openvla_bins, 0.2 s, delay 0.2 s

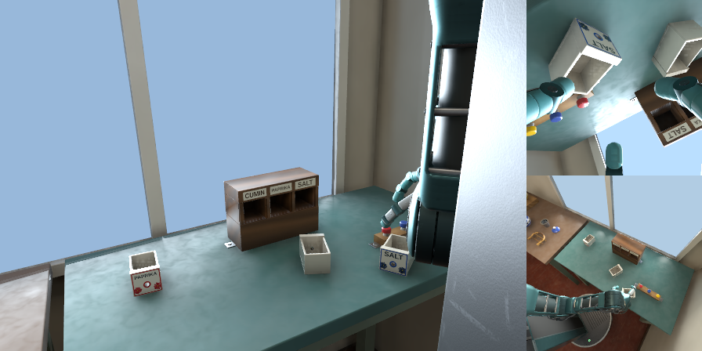R 284 83 727, -36 62 70, -78 -61 14, 84, tips 0 -50 153, 44 25 152, -43 25 152. Base. Camera 430, -4 -95 -30

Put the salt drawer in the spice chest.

123 134 124 132 179 157 144 128 128 128 128 128 128 128 128 128 128 128 128
